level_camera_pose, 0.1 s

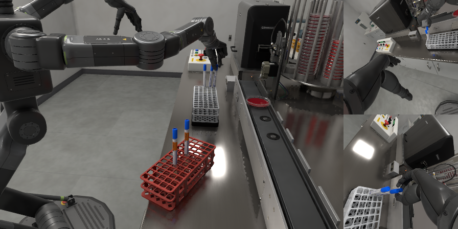R 200 323 1125, 26 97 -2, 44 -10 89, 17, tips 15 30 124, 24 61 125, 6 62 125, -10 40 66, -21 39 60. L -185 175 1135, 0 100 0, -79 0 -62, 96, tips 15 12 123, 21 -106 124, 4 -106 125, -13 -107 122, -28 -104 102. Camera 506, 0 45 89, 100 0 0
R550581531526597498544490589017t500500500i500500500m500500500r500500500l500500500 L454544534500600500421500438096t500500500i500500500m500500500r500500500l500500500

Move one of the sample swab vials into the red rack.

R550582531526597498544490589010t500503500i500495500m500496500
